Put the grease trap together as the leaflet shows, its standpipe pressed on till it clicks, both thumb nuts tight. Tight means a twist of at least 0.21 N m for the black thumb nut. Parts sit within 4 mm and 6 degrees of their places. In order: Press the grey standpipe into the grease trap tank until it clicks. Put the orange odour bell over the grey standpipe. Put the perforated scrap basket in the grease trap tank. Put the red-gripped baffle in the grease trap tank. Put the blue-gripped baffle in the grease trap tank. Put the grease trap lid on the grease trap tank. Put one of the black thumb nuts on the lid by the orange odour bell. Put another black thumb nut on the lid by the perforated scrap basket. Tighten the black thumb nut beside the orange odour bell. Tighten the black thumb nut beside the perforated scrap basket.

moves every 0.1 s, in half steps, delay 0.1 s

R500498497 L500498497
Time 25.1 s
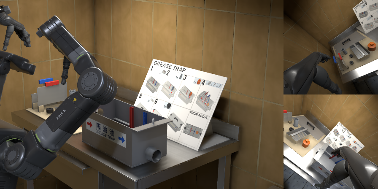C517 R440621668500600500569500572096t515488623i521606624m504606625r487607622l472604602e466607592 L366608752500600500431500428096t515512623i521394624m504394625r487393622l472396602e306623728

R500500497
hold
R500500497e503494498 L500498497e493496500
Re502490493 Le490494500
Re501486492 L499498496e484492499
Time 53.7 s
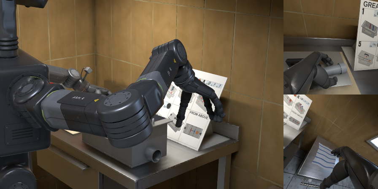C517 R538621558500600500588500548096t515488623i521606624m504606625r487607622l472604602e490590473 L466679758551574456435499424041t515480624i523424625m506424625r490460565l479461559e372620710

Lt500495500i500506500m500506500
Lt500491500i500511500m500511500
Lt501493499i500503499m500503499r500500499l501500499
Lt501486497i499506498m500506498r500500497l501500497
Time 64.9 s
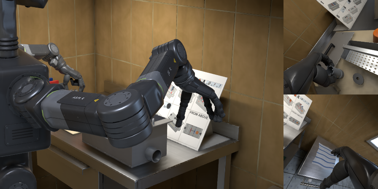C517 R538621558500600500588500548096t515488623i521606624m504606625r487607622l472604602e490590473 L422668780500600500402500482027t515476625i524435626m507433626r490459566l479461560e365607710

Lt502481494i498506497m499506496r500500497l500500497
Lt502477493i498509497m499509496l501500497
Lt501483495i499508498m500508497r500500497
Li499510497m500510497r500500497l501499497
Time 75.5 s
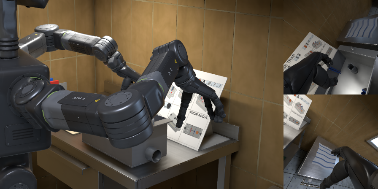C517 R538621558500600500588500548096t515488623i521606624m504606625r487607622l472604602e490589473 L492639664500600500400500491044t516483624i523424625m506423626r490459564l478461558e403591708

L460498608500518500500t499499500m500502500l501500502e408512522
L457506605500516500500t500496500i500503500m500503500l501500500
L448508602500516500500t500502500i500501500m500501500
L441512598500518500500t500501500
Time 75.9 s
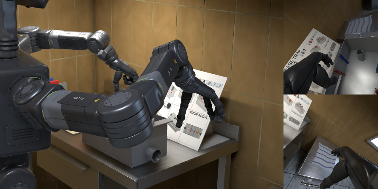C517 R538621558500600500588500548096t515488623i521606624m504606625r487607622l472604602e490589473 L483639685500600500400500503038t515479624i524426625m506425625r490460566l479461559e385594712

L434514593500518500500
L429518588500518500500
L422518583500516500500
L415520576500516500500
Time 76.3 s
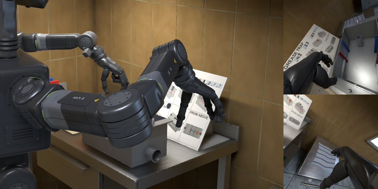C517 R538621558500600500588500548096t515488623i521606624m504606625r487607622l472604602e490589473 L471642701500600500401500514040t515480624i524426625m506425625r490460566l479461559e372598712

L411524569501518501500
L410526565501520501500
L410532562500520500500
L412540562500518500500
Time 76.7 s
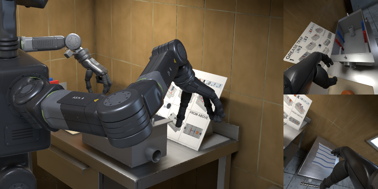C517 R538621558500600500588500548096t515488623i521606624m504606625r487607622l472604602e490589473 L451648716500600500404500527040t515480624i524426625m506425625r490460566l479461559e353601707

L424548554500514500500
L443552538501508501500
L466548522
L484536510
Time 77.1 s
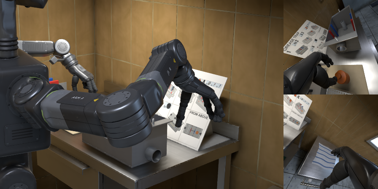C517 R538621558500600500588500548096t515488623i521606624m504606625r487607622l472604602e490589473 L438658724500600500406500534040t515480624i524426625m506425625r490460566l479461559e347602705

L496522504
hold
hold
hold
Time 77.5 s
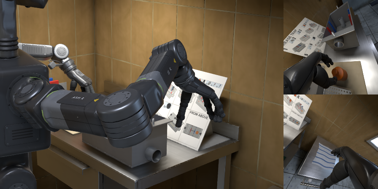C517 R538621558500600500588500548096t515488623i521606624m504606625r487607622l472604602e490589473 L437661725500600500406500534040t515480624i524426625m506425625r490460566l479461559e347602705

hold
hold
L504498499
L506498497
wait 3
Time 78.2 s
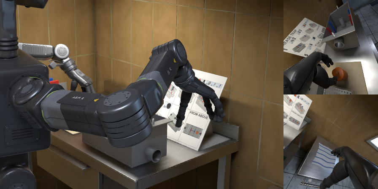C517 R538621558500600500588500548096t515488623i521606624m504606625r487607622l472604602e490589473 L438661725500600500406500534040t515480624i524426625m506425625r490460566l479461559e347602705

L500514500t500498500i500501500m500501500
L500530500t500494500i500503500m500503500r500500499l500500499
L501532499t500499500i500501500m500501500r500500501l500500501
L501524499t500494499i500503499m500503499r500500499l500500499
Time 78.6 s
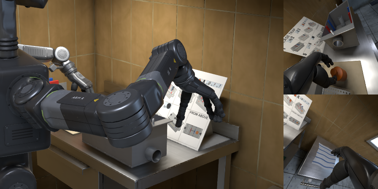C517 R538621558500600500588500548096t515488623i521606624m504606625r487607622l472604602e490589473 L438666725499600500406499534034t515477624i524428625m506427625r490460565l479461559e348603705

Lt500498500i500504500m500504500r500500501l500500501
Lt500492500i500510500m500509500
Lt500491501i500510501m500511501
Lt500493500m500508500
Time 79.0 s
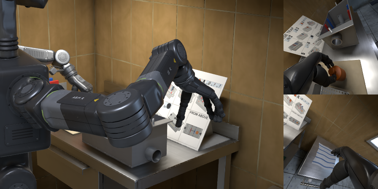C517 R538621558500600500588500548096t515488623i521606624m504606625r487607622l472604602e490589473 L438667724500600500406500534021t515471624i524436626m506435625r490460566l478461560e348603705

Lt500497499i500500499m500501499r500500499l500500499
Lt501491496i499502498m500502497r500500497l501500497
Lt501487496i499503498m500504497
Lr500500497l501499497
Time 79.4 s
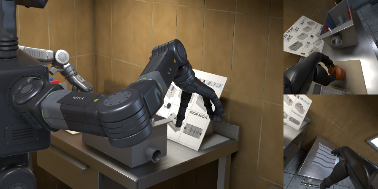C517 R538621558500600500588500548096t515488623i521606624m504606625r487607622l472604602e490589473 L438667725500600500406499534019t516469624i524436625m506434625r490460564l479461558e348603705

Li499507498m500507498r500500497l501499497
hold
Lt500489497m500508498r500500497l500500498
L501496499m500507498r500499497l500500498
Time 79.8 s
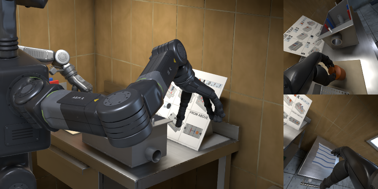C517 R538621558500600500588500548096t515488623i521606624m504606625r487607622l472604602e490589473 L438667725500600500406500534019t516470624i523436625m506435625r490460561l479460555e348603705

L501478499
L500456500r500499498l500499498
L500424500
L502402496
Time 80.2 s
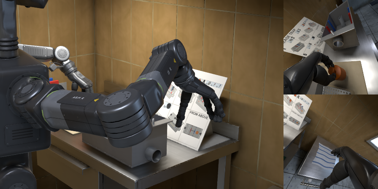C517 R538621558500600500588500548096t515488623i521606624m504606625r487607622l472604602e490589473 L438662725500600500406500534019t515470624i523436625m506435625r490459558l478460553e347602705

L506388492r500499498l500499499
L510388487
L520390475
L529398461r500498499
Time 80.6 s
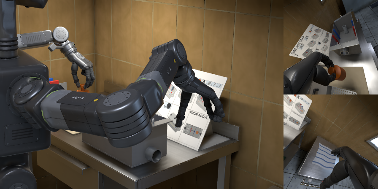C517 R538621558500600500588500548096t515488623i521606624m504606625r487607622l472604602e490589473 L440637722500600500406500533019t515470624i523436625m506435625r490458556l478458551e348601705

Re499500501 L542412443500492500500e529482511
L554430429500482500500
L562454418500478500500
L565478409499480501500
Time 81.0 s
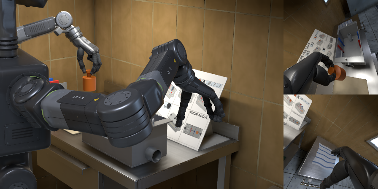C517 R538621558500600500588500548096t515488623i521606624m504606625r487607622l472604602e490589473 L448624711500600501403500526019t515470624i523436625m506435625r490457556l478458551e352598707

L568492407499482499500
L570496405499482499500e562480513
L568498407499482499500e573474510
L568498407500484500500e580472509
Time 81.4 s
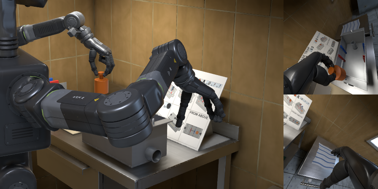C517 R538621558500600500588500548096t515488623i521606624m504606625r487607622l472604602e490589473 L463622692500600500401500513019t515470624i523436625m506435625r490457556l478458551e364595710

L567500405500484500500e590474505
L567498405500482500500e596470499
L568498407499482499500
L568498407499482499500
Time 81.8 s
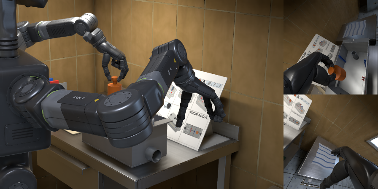C517 R538621558500600500588500548096t515488623i521606624m504606625r487607622l472604602e490590473 L478622671499600500400499500019t515470624i523436625m506435625r490457556l478458551e387588711

L567502408500480500500
L565510409500480500500e614470463
L563526412500480500500
L557542421500484497500
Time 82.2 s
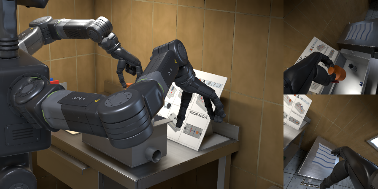C517 R538621558500600500588500548096t515488623i521606624m504606625r487607622l472604602e490589474 L493625653499600500401499487019t515470624i523436625m506435625r490457556l478458551e410582704

L541560439500490497500
L526566461i500505499m500507497
L512558483
L502542496
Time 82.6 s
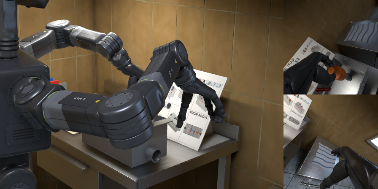C517 R538621558500600500588500548096t515488623i521606624m504606625r487607622l472604602e490589474 L499636644500600500402500482019t515470624i524437625m506435625r490457556l478458551e421585700

L497524500e503508500
L497512500
L497504500500500500500
L497504500
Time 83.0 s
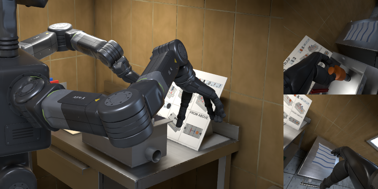C517 R538621558500600500588500548096t515488623i521606624m504606625r487607622l472604602e490589473 L500641644500600500402500482019t515470624i524437625m506435625r490457556l478458551e423588699

hold
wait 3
L496498501
L494498503
L493498504
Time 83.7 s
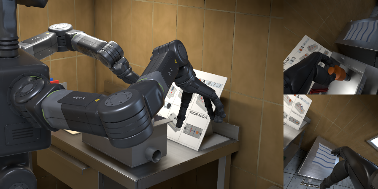C517 R538621558500600500588500548096t515488623i521606624m504606625r487607622l472604602e490589473 L499641643500600500402500482019t515470624i524437625m506435625r490457556l478458551e423589699

hold
hold
hold
L496504501501500499500
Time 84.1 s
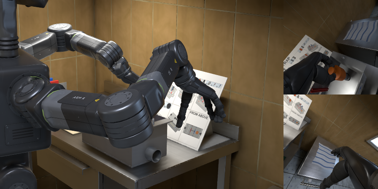C517 R538621558500600500588500548096t515488623i521606624m504606625r487607622l472604602e490589473 L499641644500600500402500482019t515470624i524437625m506435625r490457556l478458551e422589700

L491512503
L491522503500500497500
L494528503
L497538503
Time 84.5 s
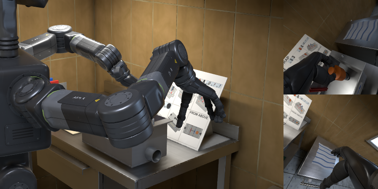C517 R538621558500600500588500548096t515488623i521606624m504606625r487607622l472604602e490589473 L498646644501600501402501482019t515470624i524437625m506435625r490457556l478458551e422591700

L499544501
L497542500
L497536500e506514497
L497526500
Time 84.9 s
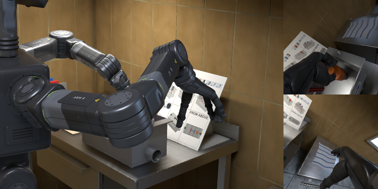C517 R538621558500600500588500548096t515488623i521606624m504606625r487607622l472604602e490589473 L498653644501600501402501482019t515470624i524437625m506435625r490457556l478458551e422595700

L499518501
L497508503
hold
L496500501
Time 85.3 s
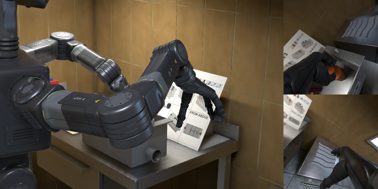C517 R538621558500600500588500548096t515488623i521606624m504606625r487607622l472604602e490589474 L498657644501600501402501482019t516470624i524437625m506435625r490457556l478458551e423597700

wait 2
Lt500494499i499503500m500504499
L496498501t501500500i500500501m500501500
L497496500t500501500i500499500m500499500
L499496501t500502500i500499499m500499500
L499496501t500502500i500498499m500498500
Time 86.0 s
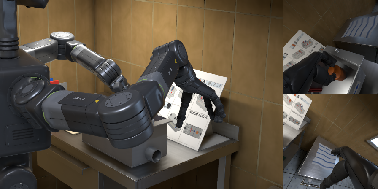C517 R538621558500600500588500548096t515488623i521606624m504606625r487607622l472604602e490590474 L498657644501600501402501482022t516471624i524435626m507433625r490457556l478458551e423597700

L497490503t500503500i500497500m500497500
L496474501t500508500i500491500m500492500r500502504l500501501
L494454506m500494500l501503503
L483432522499500501500t499506500r500502507l501502505
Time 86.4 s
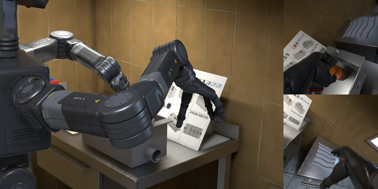C517 R538621558500600500588500548096t515488623i521606624m504606625r487607622l472604602e490590473 L498652644501600501402501482036t516478624i524428625m507427625r490458559l478460552e422595701

L469422543500502503500t499501500i499500500m500501500r500500504l500501503
L455432566500512503500m500501500r500500504l500500502e414468538
L443452582499526501500t500498500i499502500m500502500r500501504l500500504e390484542
L436474592499532501500t500496500
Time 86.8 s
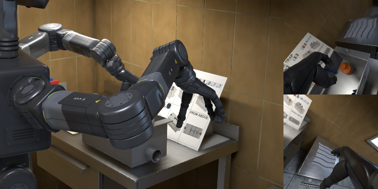C517 R538621558500600500588500548096t515488623i521606624m504606625r487607622l472604602e490589474 L490639656500600500400500490036t515479624i523427625m507427625r490459564l478461557e406589707

L434486596500534500500t501492499i500503500m500504499r499500500l501500501
L434498596500532500500t500499500i501500500m500501500r500500501l500500501
L436502598500532500500t500496499i500503499m500503499r500500499l501500500
L436506595500530500500t499502500i500502500m500501500r500500501l500500501
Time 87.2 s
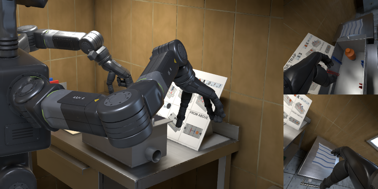C517 R538621558500600500588500548096t515488623i521606624m504606625r487607622l472604602e490589473 L477638675500600500401500513030t515474624i524429625m507430625r490460566l479461559e382594712

L434508596500528500500t500498500
L436512595500528500500t500501501i500500501m500501501
L436512598501528501500t500499500m500501500
L437516596501528501500t500494499i500503499m500504499r500500498l500500499
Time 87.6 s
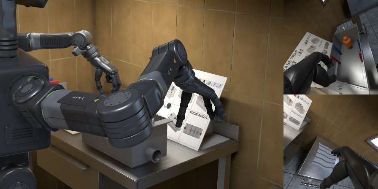C517 R538621558500600500588500548096t515488623i521606624m504606625r487607622l472604602e490589473 L463640694500600500405500532028t515474624i524430626m507431625r490460566l479461559e364598710

L437516593500528500500t500501500i500501500m500501500r500500501l501500500
L437518593500528500500m500499501r500500501
L436518595501528501500m500498501r500500501l500500501
L437522593501528501500
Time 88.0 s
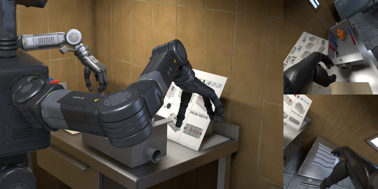C517 R538621558500600500588500548096t515488623i521606624m504606625r487607622l472604602e490589473 L452643711500600500412500547027t515474624i524431625m507432625r490460566l479461559e358600709

L439524592500528500500
L439526592500532500500e510500504
L439530592503534500500e521498508
L440536591503534500500e534500509
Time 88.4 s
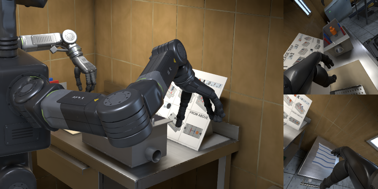C517 R538621558500600500588500548096t515488623i521606624m504606625r487607622l472604602e490589473 L437650732500600500425501567028t515475624i524431626m507432626r490460566l478461560e358601709

L445542584501528501500
L456548567501518501500
L468550547
L483542525
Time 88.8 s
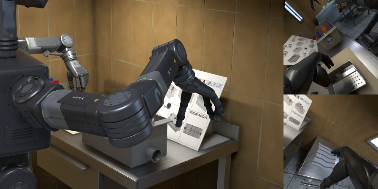C517 R538621558500600500588500548096t515488623i521606624m504606625r487607622l472604602e490589473 L428659746500600500435501576028t515475624i524431626m507432626r490460566l478461560e365603711

L494528508
L500514500
hold
hold
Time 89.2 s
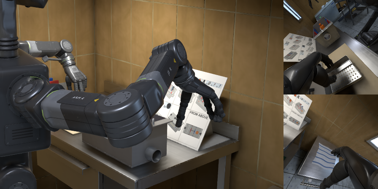C517 R538621558500600500588500548096t515488623i521606624m504606625r487607622l472604602e490589473 L427663747500600500435500576028t515475624i524431626m507432626r490460566l478461560e366604711

hold
hold
hold
L503498497
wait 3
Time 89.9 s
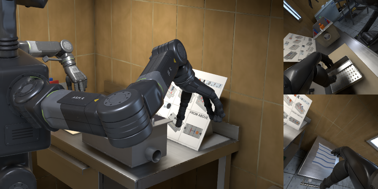C517 R538621558500600500588500548096t515488623i521606624m504606625r487607622l472604602e490589473 L427663747500600500435500576028t515475624i524431626m507432626r490460566l478461560e366604711

L501512499t500499500i500501500m500501500
L501526499t500499500
L500530500t500495499i500503499m500503499r500500499l501500499
L500522500t500498500i500503500m500503500r500500499l501500500
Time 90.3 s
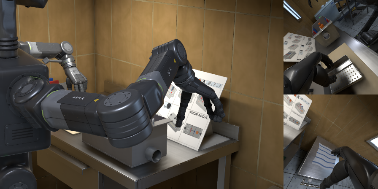C517 R538621558500600500588500548096t515488623i521606624m504606625r487607622l472604602e490589473 L427667747500600500435500576027t515474624i524432626m507432626r490460566l478461560e367605711

L501510499t500496500i500505500m500505500r500500499
Lm500505500r500500501
Lt500497501i500505500m500505500
Lt500502500i500505500m500505500
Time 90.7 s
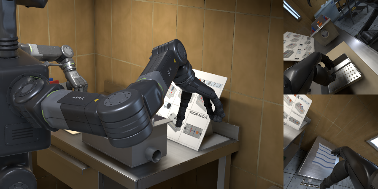C517 R538621558500600500588500548096t515488623i521606624m504606625r487607622l472604602e490589473 L427669747500600500435500576018t515471624i524437625m507438625r490460566l479461560e367605711

Lt500502500i500505500m500505500
Li500505500m500505500
Li500505500m500501500
Li500506500
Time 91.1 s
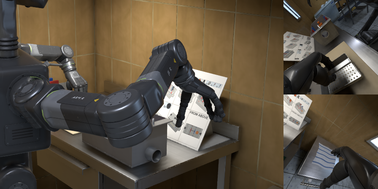C517 R538621558500600500588500548096t515488623i521606624m504606625r487607622l472604602e490589473 L427669747500600500435500576015t515472624i524442626m507442626r490460567l479461560e367605711

Lt500495499i499502499m500503499r500500499
Lt501488497i499505497m499506497r500500497l500500498
Lt502482495i498507496m499509496l500500497
L499494499t502482495i498508497r500500497
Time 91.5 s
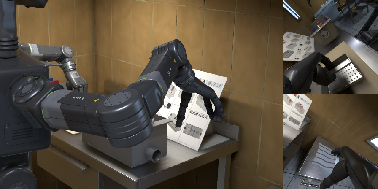C517 R538621558500600500588500548096t515488623i521606624m504606625r487607622l472604602e490589473 L427669747500600500435500576012t515471624i524444625m506444625r490460565l479461559e367605711

L499476499r500500497l501500497
L501452499r500500497
L503420497t501484495i499509496m500509496r500500497l501499498
L502394496r500500497l500500498
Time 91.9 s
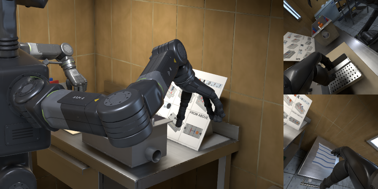C517 R538621558500600500588500548096t515488623i521606624m504606625r487607622l472604602e490589473 L427665747500600500435500576011t515470624i523444626m506444625r490460562l479461556e366605711

L503380492e493468501
L507378485i498508497r500499497l500500498e497468500
L515382472e501472499
L522390459e501476499
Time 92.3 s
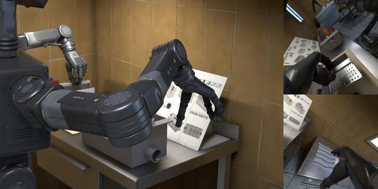C517 R538621558500600500588500548096t515488623i521606624m504606625r487607622l472604602e490589473 L428641746500600501435500576011t515470624i524444625m507444625r490460558l479460553e364598710

L535408438r499499499l500499499e499478499
L548432420
L556462405
L559482399r500499499l500499499
